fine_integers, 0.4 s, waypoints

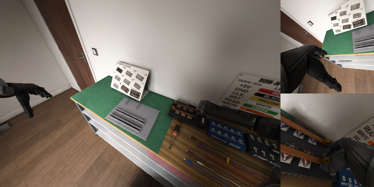R 502 -487 83, 0 0 -100, 57 -82 0, 16, tips 12 24 104, 20 52 105, 5 54 106, -9 36 47, -18 36 42. L 425 331 404, 0 0 -100, -100 0 0, 81, tips 13 10 103, 18 -89 104, 3 -90 105, -11 -90 102, -24 -88 86. Base. Camera 138 -11 664, 75 -10 -65, -13 -99 0
50218,-48713,8293,-29981,-9377,-31,1623,1181,2403,10437,2027,5150,10525,456,5421,10568,-880,3592,4679,-1845,3555,4246,42536,33130,40383,22196,-22198,-31,8060,1264,1035,10330,1773,-8903,10426,333,-8952,10525,-1054,-9012,10209,-2365,-8786,8575,0,0,0

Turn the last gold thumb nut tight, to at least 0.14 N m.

49963,-48739,8248,-23244,-21065,121,2413,1181,2003,10437,2023,5684,10525,456,5821,10568,-880,3492,4779,-1845,3455,4346,42459,33096,40422,22201,-22201,-18,8060,1264,1035,10330,1773,-8903,10426,333,-8952,10525,-1053,-9012,10209,-2365,-8787,8575,-1,4,-5
